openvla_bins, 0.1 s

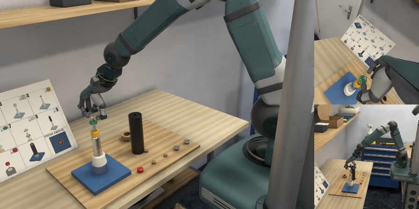R -202 49 945, 5 97 26, -79 -12 60, 21, tips 17 22 107, 17 72 107, 6 44 73. Base. Camera 665, -5 -90 -43

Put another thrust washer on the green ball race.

130 123 127 129 128 129 57 128 128 128 128 128 128 128 128 128 128 128 128
